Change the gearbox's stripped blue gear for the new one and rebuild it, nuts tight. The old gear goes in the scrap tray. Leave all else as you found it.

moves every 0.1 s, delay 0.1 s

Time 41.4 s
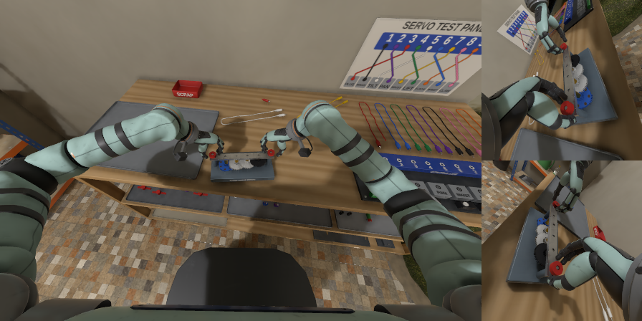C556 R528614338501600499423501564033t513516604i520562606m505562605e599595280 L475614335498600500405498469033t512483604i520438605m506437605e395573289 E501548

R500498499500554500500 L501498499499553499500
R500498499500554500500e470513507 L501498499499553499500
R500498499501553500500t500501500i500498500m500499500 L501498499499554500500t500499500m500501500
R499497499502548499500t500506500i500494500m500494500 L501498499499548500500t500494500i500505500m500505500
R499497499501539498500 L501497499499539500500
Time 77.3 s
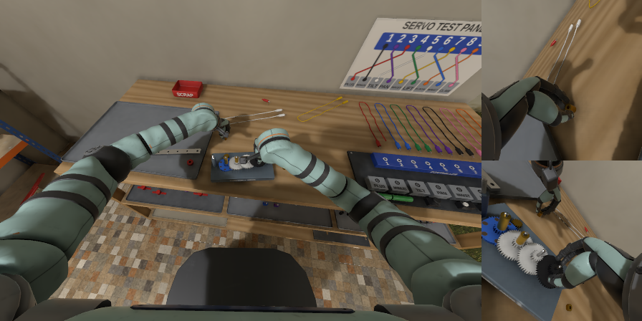C556 R517622337500600500494500600025t513521605i520558605m505559605e582602283 L482632376500600500463500407015t513476604i520447605m506449605e423579301 E501548

Rt500506500i500495500m500495500 L500485498
R500500498t500506500i500495500m500495500 L500489499
R500500499i500495500m500495500 L500494499
Rt500506499i500495500m500495500
Rt500502499i500499500m500495500
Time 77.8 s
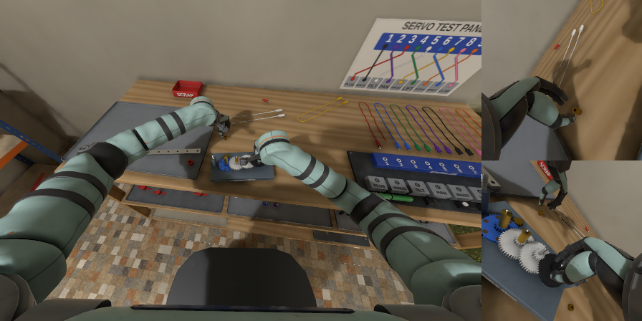C555 R517623338500600500494500600013t513526605i520553606m505552605e582603283 L482628376500600500463500407025t513480604i520442605m506442605e422577301 E501548

Rt500505499i499498500m500499500 L500498500i500499500
Rt501509498i499497499m500498499
Rt501513496i499495498m500497498
Rt501514496i499494498m500496498
Rt501514496i499493498m500495498
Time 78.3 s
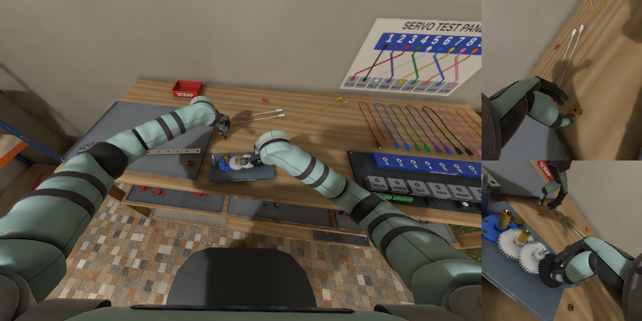C556 R517623338500600500494500600011t513528605i520552605m506551605e582603283 L482628376500600500463500407026t513480604i520441605m506442605e422577302 E501548

R500499499500501500500
R500496499
R500491499
R500483499
R500477499 L500497497
R502473500500499500500e499490511 L502495492500498500500
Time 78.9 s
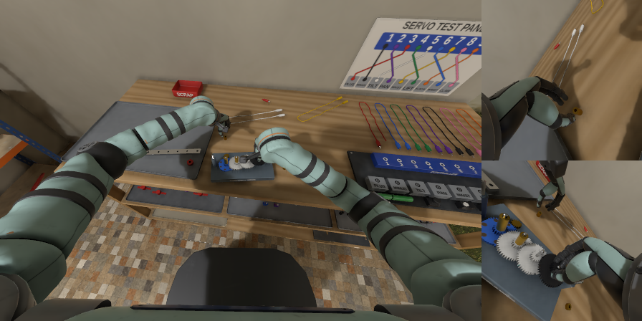C556 R517618337500600500495500600011t512528605i520552606m506551605e580602284 L482628376500600500463500407026t513480604i520441605m506442605e421577301 E501548

R505472503500497500500 L505491486500496500500e495497500
R514478509500493500500 L509485475500493500500e493495499
R523485516500489500500 L513479465500489500500
R532492521500485500500 L515476460500487500500
R538499525500483500500 L515477457499487501500
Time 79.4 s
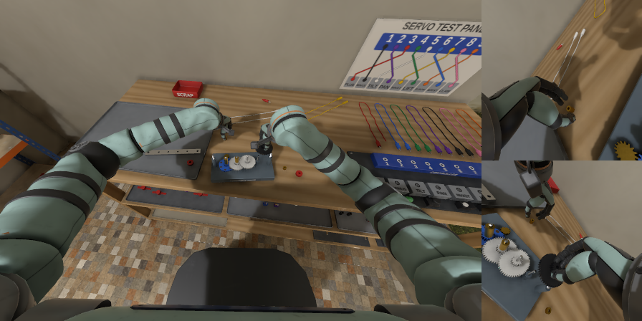C555 R524608343500600500481500598011t512528605i520552606m506551605e590594286 L487621363501600501476501403026t513480604i520441605m506442605e418576300 E501548

R536508524501484500500m499494497 L516479456499487501500
R530519521501487500500 L516482456499487500500
R522531515500490500500 L514487460499488500500
R515540510500493500500e500516487 L512493465499489501500
R510540506501495500500e496517488 L509498476499493501500
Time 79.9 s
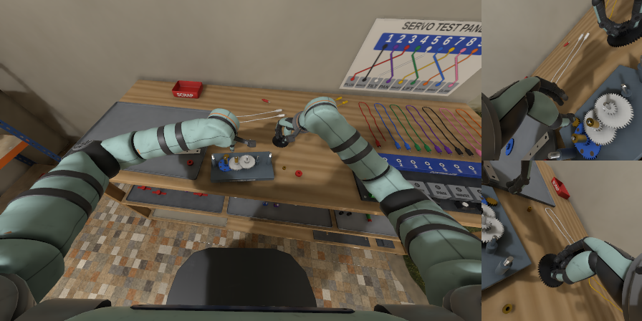C555 R540618355500600499457501590011t512528605i520552606m505551605e597596280 L495612341501600501500501400026t513480604i520441605m506442605e422576302 E501548

R506536504501496500500 L504500487499496501500
R503527502 L501500494
R500518499 L500500497500500500500
R499510498
R500504499
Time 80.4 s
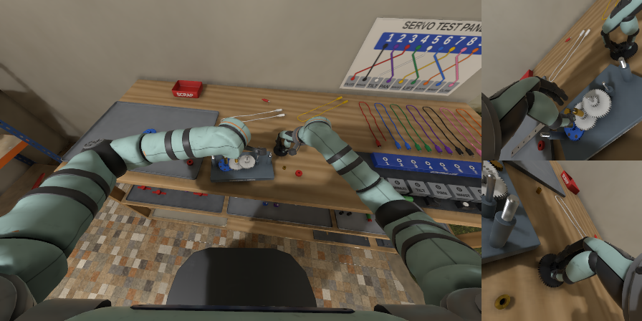C556 R543634357500600500453500588011t512528605i520552606m505551605e596601276 L497612336500600500505500400026t513480604i520441605m506442605e424576302 E501548

R499500499
R499499499
hold
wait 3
L499499500
hold
